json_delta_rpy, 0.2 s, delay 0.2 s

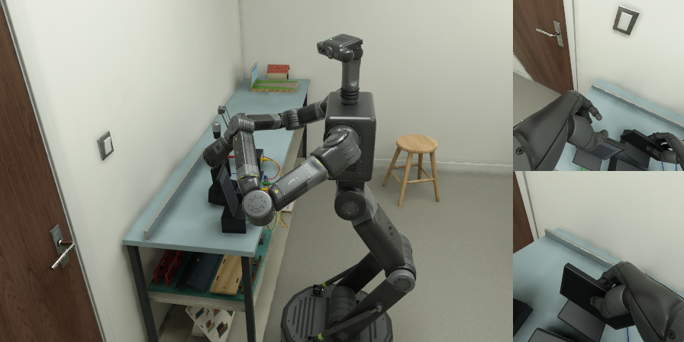R 535 -120 170, -3 26 -96, 100 1 -3, 5, tips 16 37 124, 21 58 126, 3 57 125, -13 55 122, -28 54 109. L 485 97 331, 22 -66 -72, -76 -58 30, 11, tips 15 -28 125, 15 -65 125, 6 -44 75, -10 -40 66, -21 -39 60. Base. Camera 17 1538 1078, 18 -86 -47, -98 -18 -5

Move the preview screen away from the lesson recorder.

{"right": {"position": {"x": 5.1, "y": 1.0, "z": 8.2}, "rotation": {"roll": 0.0, "pitch": -0.1, "yaw": -0.6}, "grip": 0.00}, "left": {"position": {"x": 0.5, "y": -0.2, "z": -0.2}}}
